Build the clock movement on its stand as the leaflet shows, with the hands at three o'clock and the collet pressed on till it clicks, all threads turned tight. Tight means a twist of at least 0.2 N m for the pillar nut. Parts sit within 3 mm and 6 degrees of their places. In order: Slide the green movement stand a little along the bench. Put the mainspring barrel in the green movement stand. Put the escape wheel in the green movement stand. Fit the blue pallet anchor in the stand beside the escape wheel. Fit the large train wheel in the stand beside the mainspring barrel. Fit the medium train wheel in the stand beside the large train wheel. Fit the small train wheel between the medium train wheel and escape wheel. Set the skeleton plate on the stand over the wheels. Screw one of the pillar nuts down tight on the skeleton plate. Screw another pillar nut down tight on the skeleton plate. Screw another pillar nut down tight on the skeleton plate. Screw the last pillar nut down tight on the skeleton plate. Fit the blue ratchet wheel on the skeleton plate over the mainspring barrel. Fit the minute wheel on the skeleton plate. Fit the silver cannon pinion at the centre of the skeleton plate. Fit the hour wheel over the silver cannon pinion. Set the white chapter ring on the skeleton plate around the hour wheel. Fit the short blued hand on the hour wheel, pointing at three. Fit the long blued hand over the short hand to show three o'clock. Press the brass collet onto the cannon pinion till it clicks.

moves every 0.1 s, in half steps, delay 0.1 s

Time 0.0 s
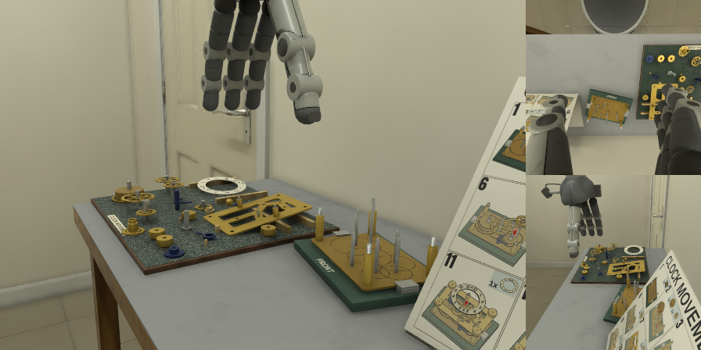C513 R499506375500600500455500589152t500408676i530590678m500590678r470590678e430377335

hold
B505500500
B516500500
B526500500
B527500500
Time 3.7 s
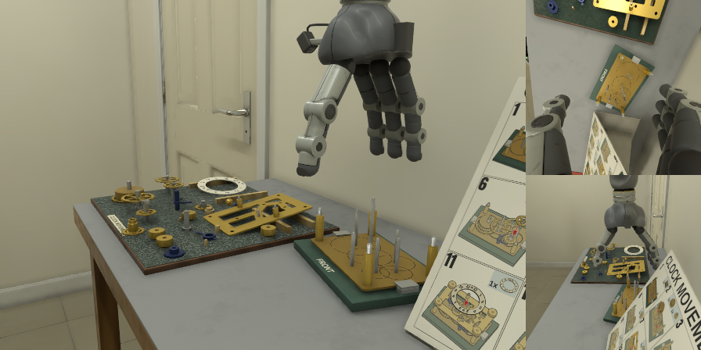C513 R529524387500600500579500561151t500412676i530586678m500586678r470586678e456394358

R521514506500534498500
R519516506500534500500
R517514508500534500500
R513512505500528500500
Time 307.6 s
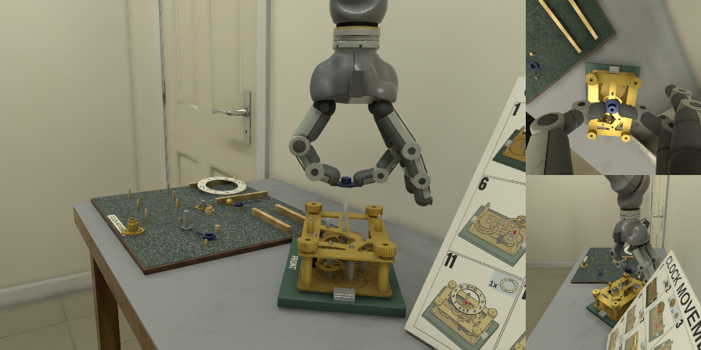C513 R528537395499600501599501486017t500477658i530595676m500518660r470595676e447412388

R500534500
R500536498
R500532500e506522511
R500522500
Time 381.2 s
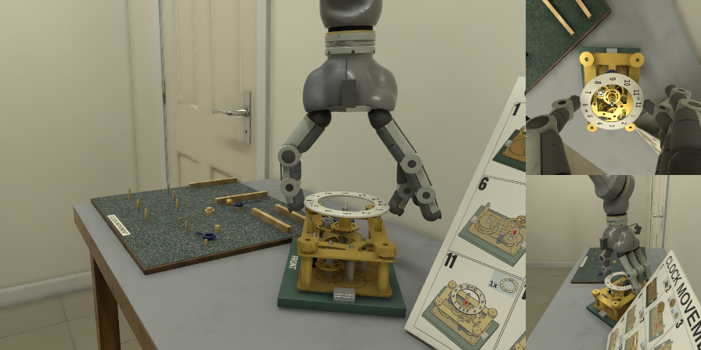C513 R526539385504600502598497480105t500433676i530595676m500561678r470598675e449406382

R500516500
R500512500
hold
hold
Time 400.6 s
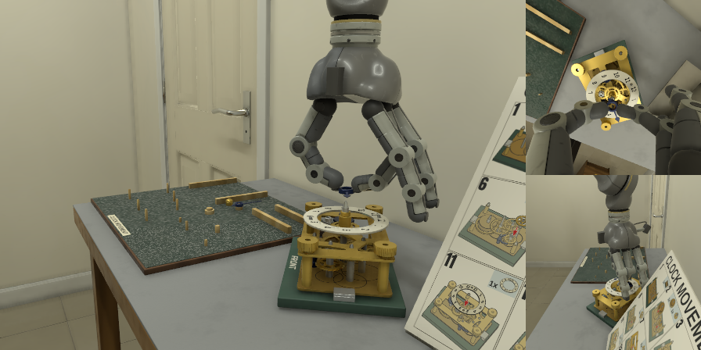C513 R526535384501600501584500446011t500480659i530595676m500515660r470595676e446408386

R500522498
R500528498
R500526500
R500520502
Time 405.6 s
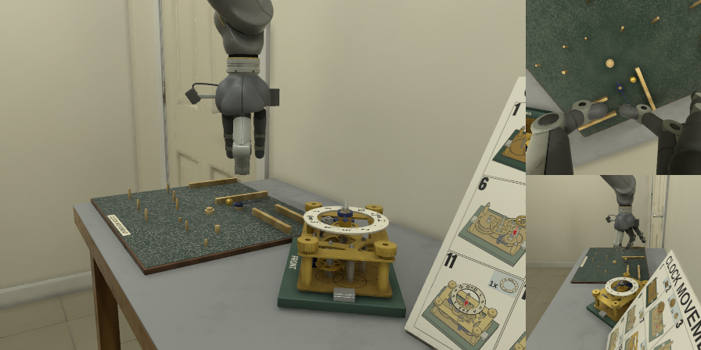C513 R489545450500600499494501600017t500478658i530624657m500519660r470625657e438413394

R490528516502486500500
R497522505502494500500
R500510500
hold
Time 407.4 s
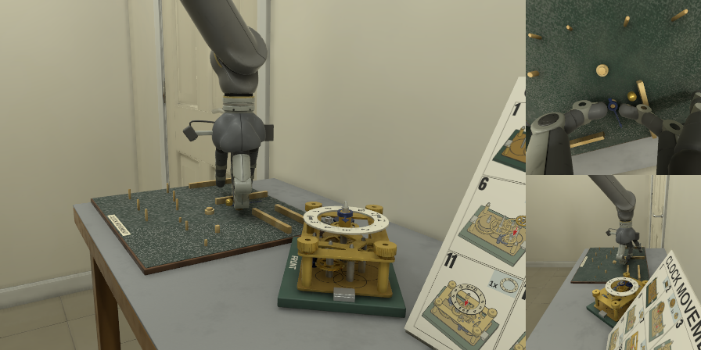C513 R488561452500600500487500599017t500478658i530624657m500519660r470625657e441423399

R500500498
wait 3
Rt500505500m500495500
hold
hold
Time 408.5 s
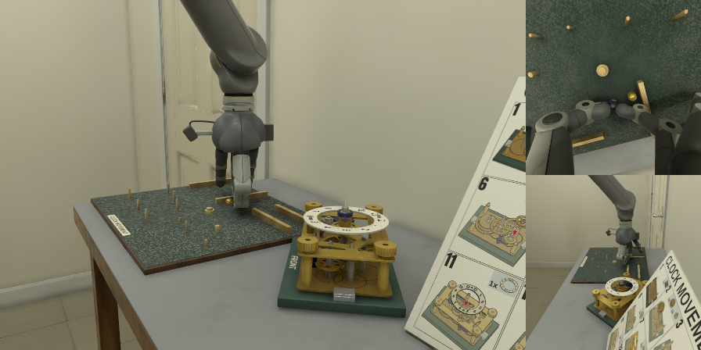C513 R488560452500600500487500599007t500483658i530624657m500514661r470625657e441423399

Rt500502497i500493506m500495496r500493506
R500496500t500504498i500492506m500495497r500492506
R500486500i500492506r500492506
R500472500i500492506r500492506
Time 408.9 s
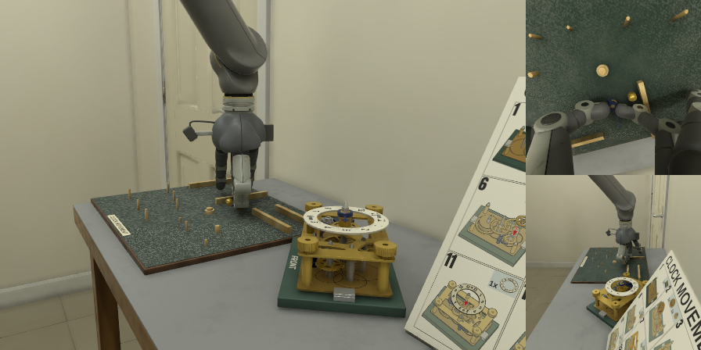C513 R488560452500600500487500599008t500482657i530618662m500513659r470618662e441423399

R500456500i500492505r500492505
R500454500i500492505r500492505
R500462500i500492505r500492505
R500478498i500492505r500492505
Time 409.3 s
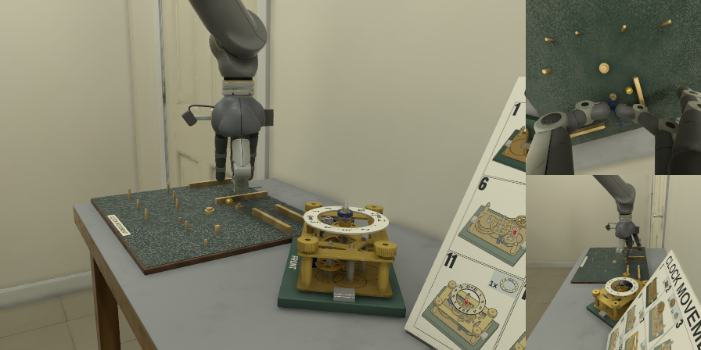C513 R488551452500600500487500599008t500482658i530607669m500513660r470608669e439416396

R502490500i500492505m500495498r500492505
Ri500492504r500492504
R500500498
hold
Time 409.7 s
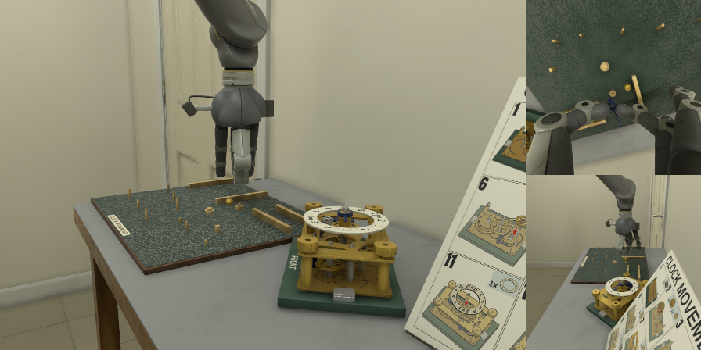C513 R488549452500600500487500599008t500482658i530599675m500513660r470599674e439416396

Ri500498501r500497501
R503498495500502500500
R510496484500506500500
R522490464500510500500
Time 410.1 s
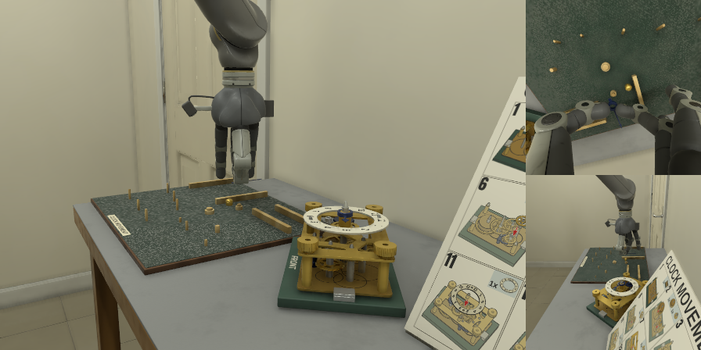C513 R488549452500600500488500599008t500482658i530595676m500514660r470595676e439415396

R535482440500516502500
R543476421500524502500
R549474410500528500500
R552472409500526500500e514468462
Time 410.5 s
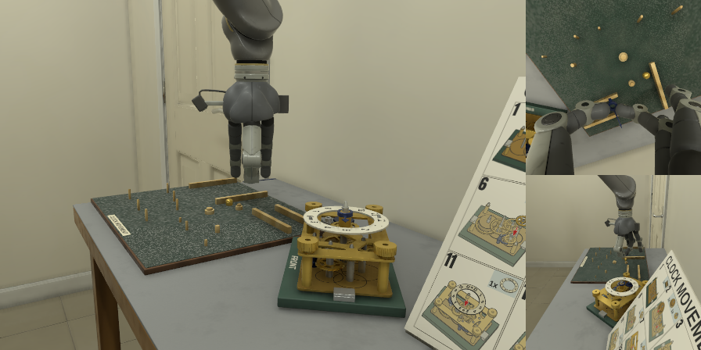C513 R495546439499600500500500600008t500482658i530595676m500514660r470594676e442410390

R552472407500526502500
R552474407500528502500
R554474405498528500500
R552472407498528500500
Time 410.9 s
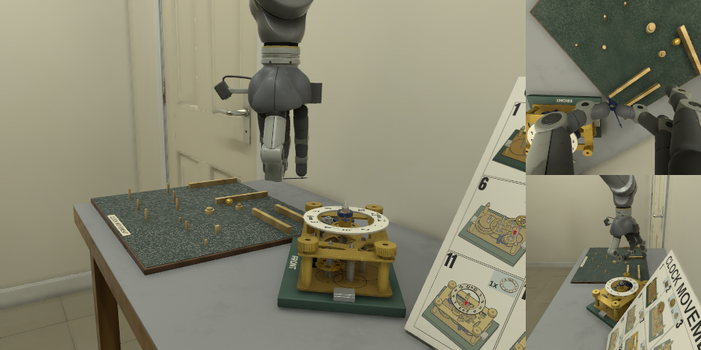C513 R507540419499600500521500598008t500482658i530595676m500514660r470594676e446403381

R552472407500528502500
R551474410500526502500
R546478418500524500500e513490474
R539484430498522500500
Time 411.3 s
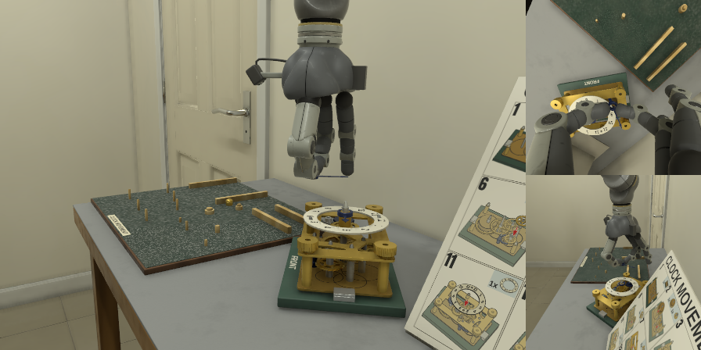C513 R518534398498600500541500591008t500482658i530595676m500514660r470594676e450399372

R530494445498516500500
R523508460500512500500
R513522476
R506522491498502500500
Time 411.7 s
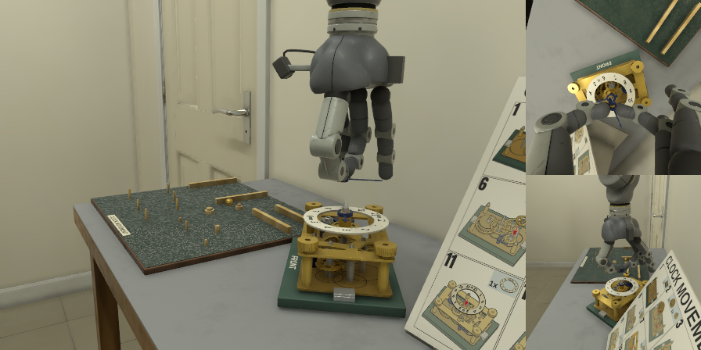C513 R526533385499600501553500585008t500482658i530595676m500514660r470594676e455399368

hold
hold
hold
hold
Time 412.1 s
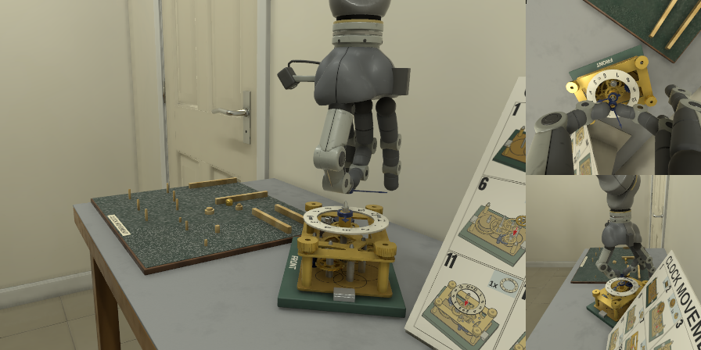C513 R526535385499600500554501584008t500482658i530595676m500514660r470594676e455400369

hold
hold
hold
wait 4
R500506500502500500500
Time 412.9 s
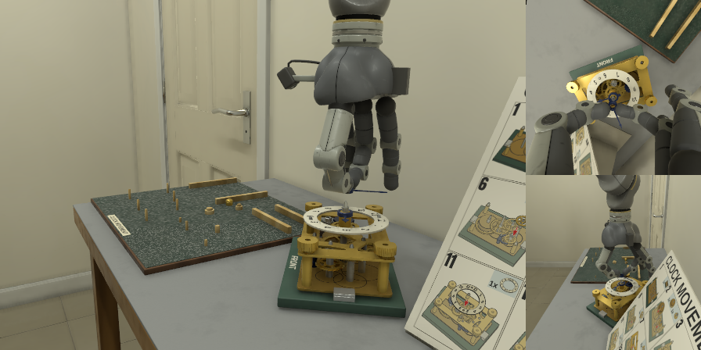C513 R526535385499600500554501584008t500482658i530595676m500514660r470594676e455400369

R500512500
R498520500
R498522502
R500520502
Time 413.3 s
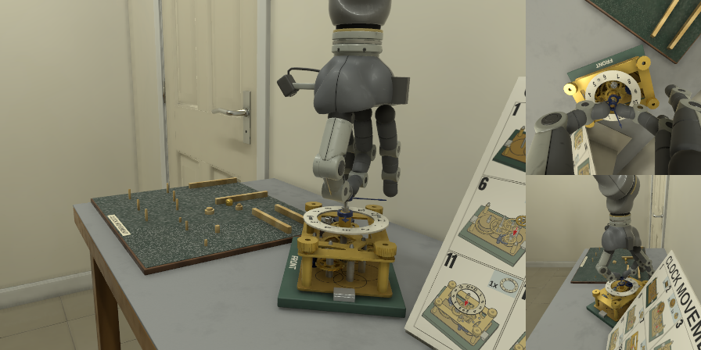C513 R526539385498600500554500584008t500482658i530595676m500514660r470594676e456401369

R502516500
hold
hold
R500502500
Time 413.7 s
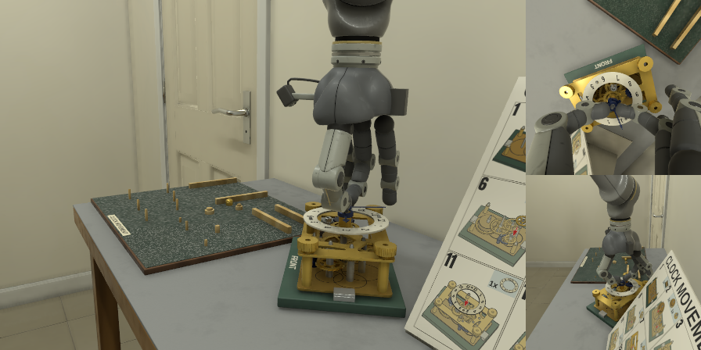C513 R526541385499600501554500584008t500482658i530595676m500514660r470594676e458403369

hold
hold
Rt500503499m500495498
Rt500501499m500498499
Rt500499500m500501500
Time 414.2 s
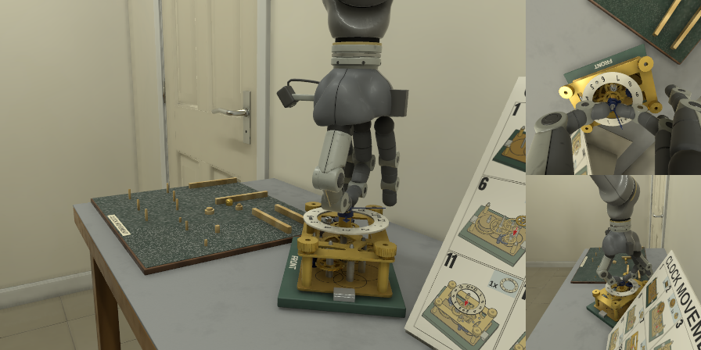C513 R526541385499600501554500584008t500482658i530595676m500514660r470594676e458403369

Rt500498500m500503500
Rt500497500
Rt500498500i500512494m500503500r500513494
Ri500517491m500502500r500517491
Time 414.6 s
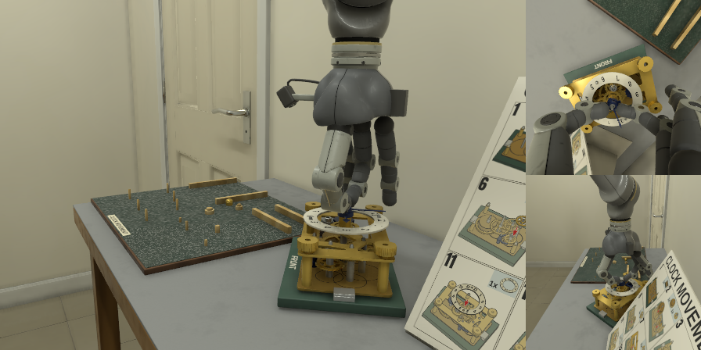C513 R526541385499600501554500584011t500481658i530595676m500516660r470594676e458403369

Ri500517490r500517490
R500498500i500515489r500516489
R498488502i500513490r500514490
R497476505i500510492r500510492
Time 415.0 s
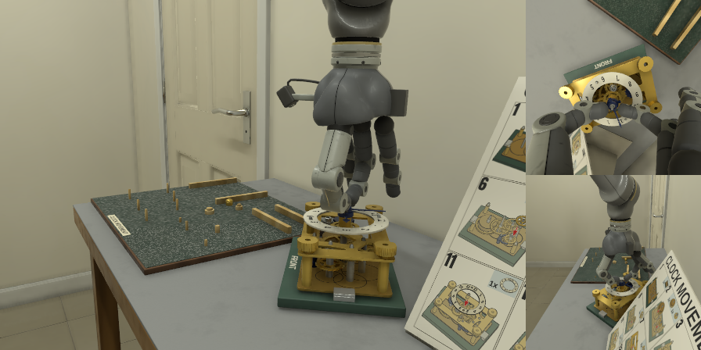C513 R526541385499600501554500584014t500480657i530614666m500517660r470614665e458403369

R488470520500502500500i500506495
R478474536500506500500
R469488553500508500500r500502498
R462502564500510500500i500501499r500501499
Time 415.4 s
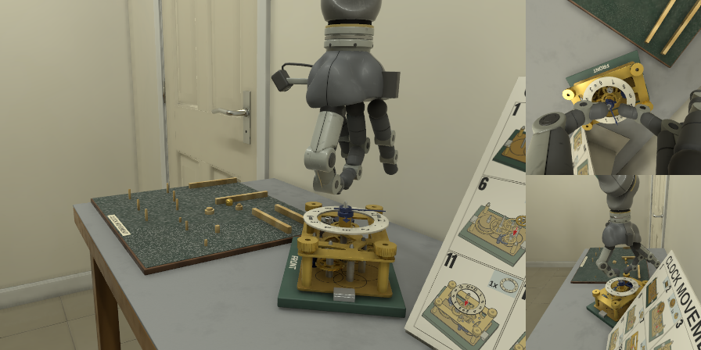C513 R523536389499600501555500583014t500480658i530624658m500518660r470623658e453400370

R458508577498512500500
R452510586498514500500e461514551
R449512590500514500500e459516551
R447512589500514500500
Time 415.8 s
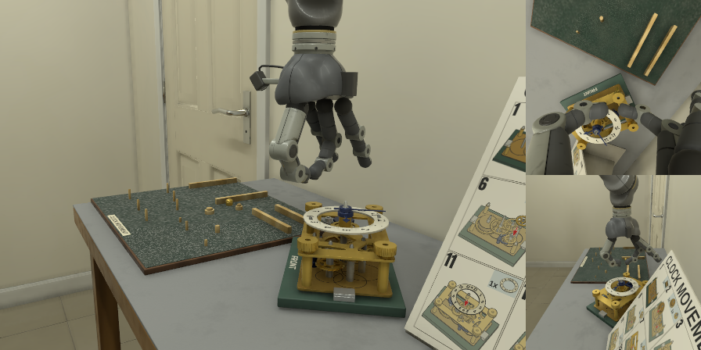C513 R514537405499600500563500578014t500480658i530625657m500518660r470624657e446401379

R449512588500516500500
R449510588502514498500
R449512588502514500500
R449512590500514500500
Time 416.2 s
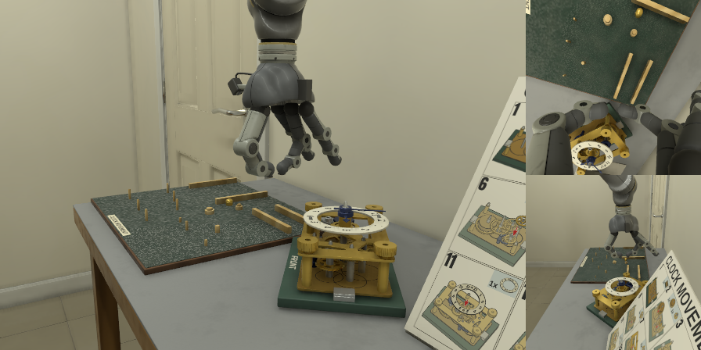C513 R503540425500600500571500570014t500480658i530625657m500518660r470624657e438405388

R449512590500514500500
R449510588500514500500e459532541
R453508578500512500500
R459510569502510498500
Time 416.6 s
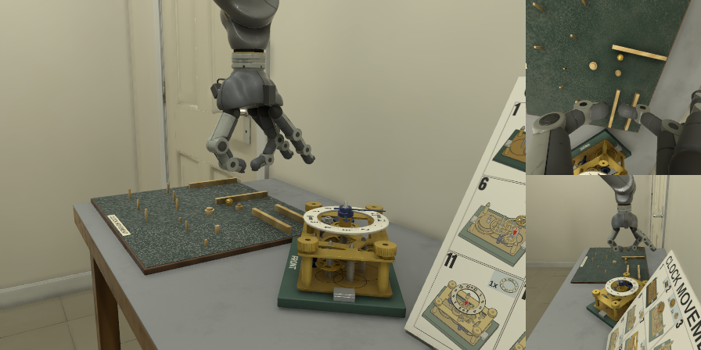C513 R491542445499600500579501562014t500480658i530625657m500518660r470624657e430412397

R468518555502510498500
R477524542500508500500
R487526526
R493526513502500500500
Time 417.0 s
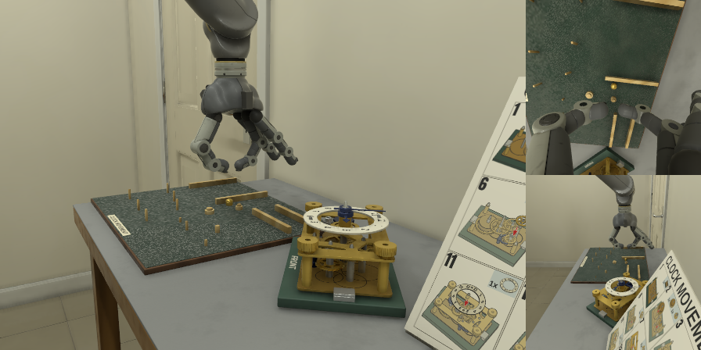C513 R484547458500600499583500555014t500480658i530625657m500518660r470624657e425421404

R498516502
hold
hold
hold
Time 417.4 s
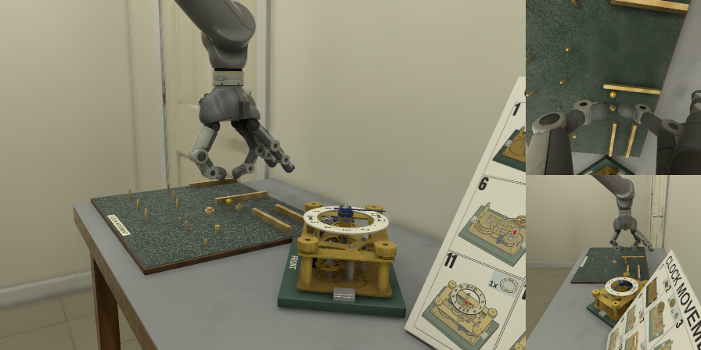C513 R483549459500600500583500555014t500480658i530625657m500518660r470624657e425422405

hold
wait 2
R502514500t500498500m500503500
R502530500
R502544498m500502500
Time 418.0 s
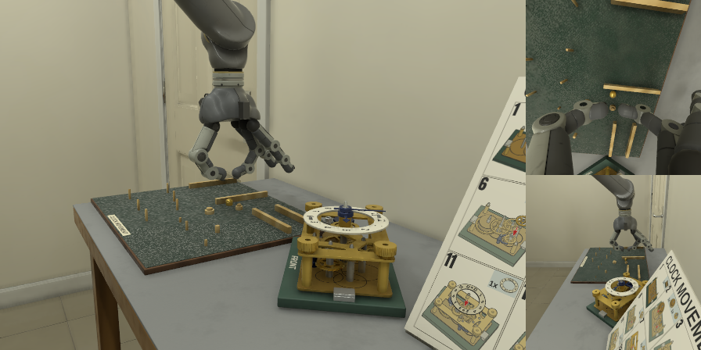C513 R483550459500600500583500555015t500480658i530625657m500518660r470624657e425422405

R502548500500502500500
R500540500
R500526500
R500512498
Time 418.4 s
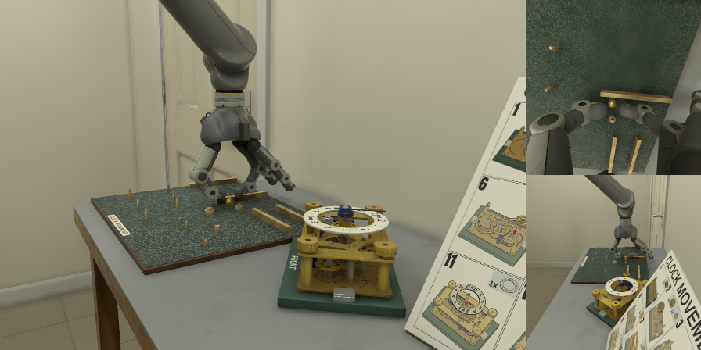C513 R483560459500600500584500555018t500478658i530625657m500520660r470624657e427428407

hold
hold
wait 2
Rt500506500m500495500
hold
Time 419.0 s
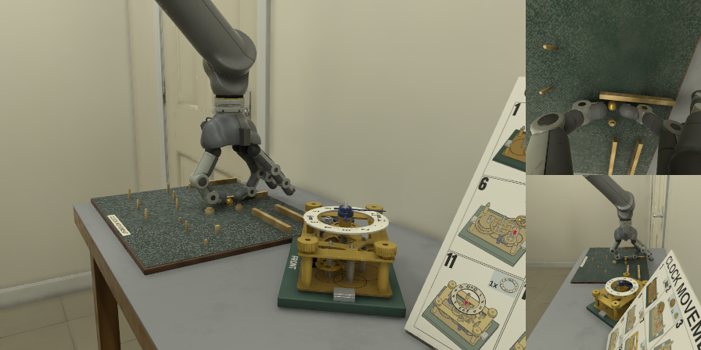C513 R483562459500600500584500555018t500478658i530625657m500520660r470624657e428429407

Rm500495500
Rt500503500m500495500
Rt500503500m500495500
Rt500503500m500495500
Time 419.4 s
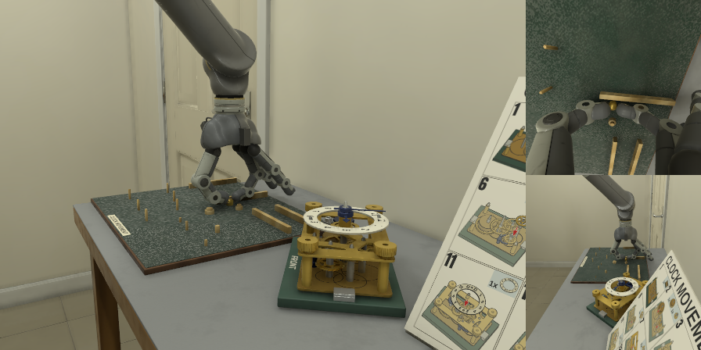C513 R483562459500600500584500555007t500484658i530625657m500514660r470624657e428429407

Rt500500499i500499501m500498498
Rt500501498i500495505m500495496r500495504
Rt500502498i500493506m500494496r500493506
Rt500504498i500493506r500492506
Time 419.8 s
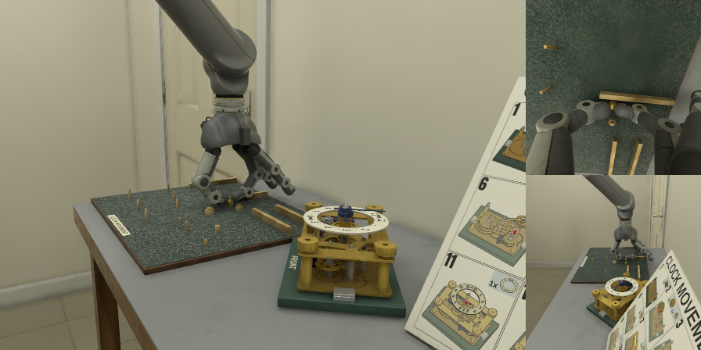C513 R483562459500600500584500555006t500483658i530624658m500513660r470623658e428429407

R500494500i500492506r500492506
R500486500i500492506r500492506
R500468500i500492506r500492505
R498450498i500492505r500492505
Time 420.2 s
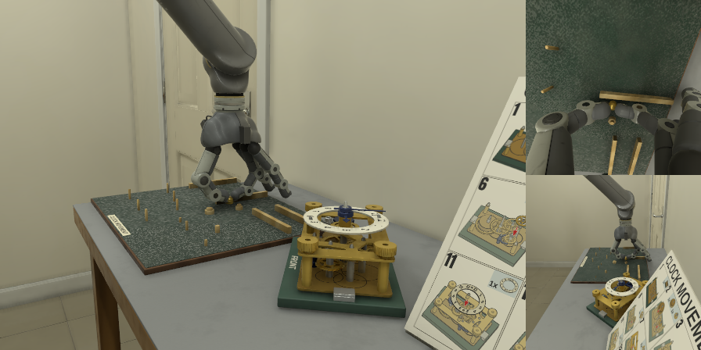C513 R484560459500600500584500555005t500484658i530614666m500513660r470614665e428428407

R500446500i500492505r500492505e484472490
R500458500r500492505
R500474500i500494503r500492505
Rr500491504
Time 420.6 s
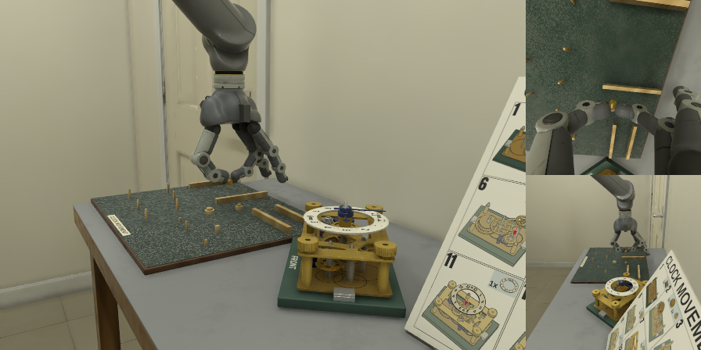C513 R483549459500600500584500555005t500484658i530604672m500513660r470603672e425421405

Ri500496502
R500500500i500495502r500496502
hold
R504498493
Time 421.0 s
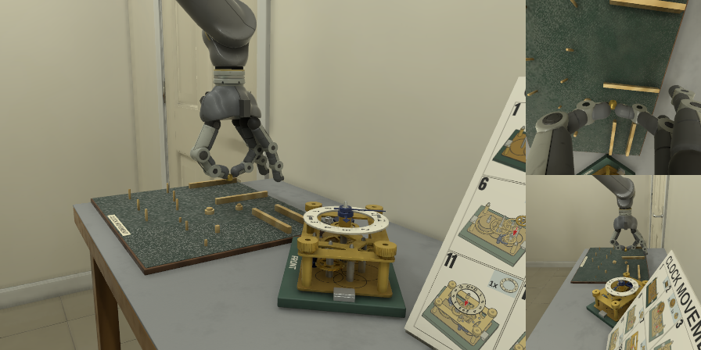C513 R483549459500600500584500555005t500484658i530599674m500513660r470595676e425421405

R510496482i500497501
R522490464
R534482442
R543478421
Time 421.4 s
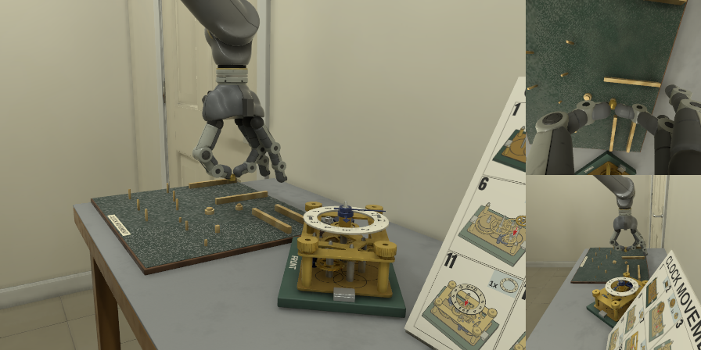C513 R486548455500600500584500555005t500484658i530595676m500512660r470595676e426419403

R549476412
R551478410
R551478410498500502500
R551476410e527472467
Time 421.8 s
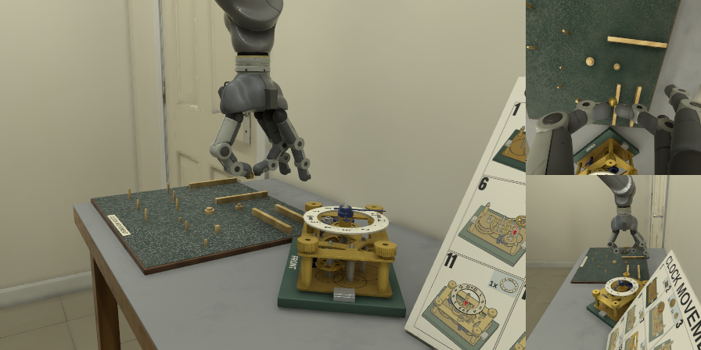C513 R496543437500600501584500555005t500484658i530594676m500512660r470595676e432410395

R551476410e525474466
R551476410e528476463
R554476409e530478461
R554476409e530480461
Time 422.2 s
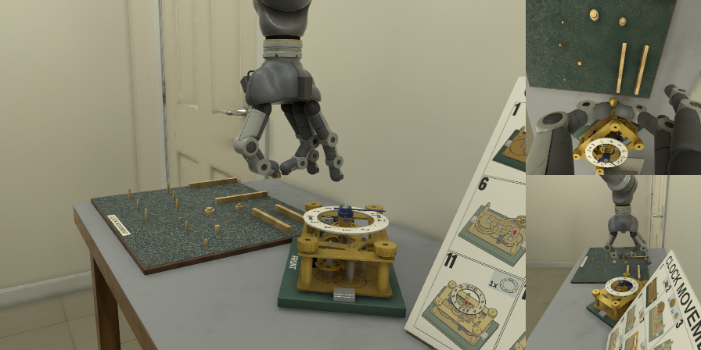C513 R507538417499600500584501555005t500484658i530594676m500512660r470595676e439404387

R551476410
R548478414
R544480423
R538486436
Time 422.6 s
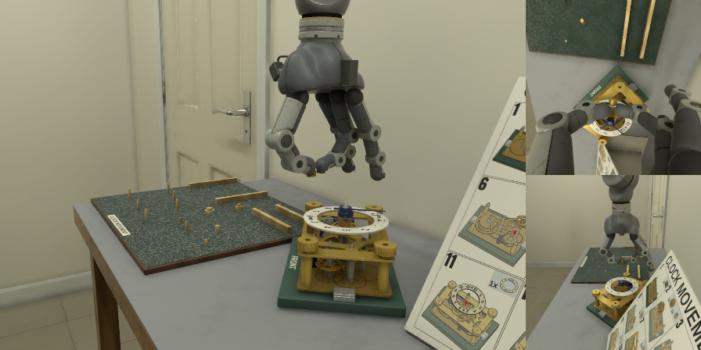C513 R519532397499600500584501555005t500484658i530594676m500512660r470595676e446400378

R529498449
R522510464
R512522480
R504522491
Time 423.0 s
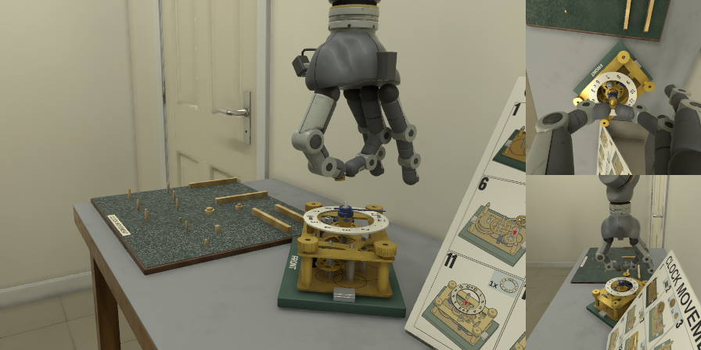C513 R526532385499600500584501555005t500484658i530594676m500512660r470595676e451400372

R500510498
hold
hold
hold
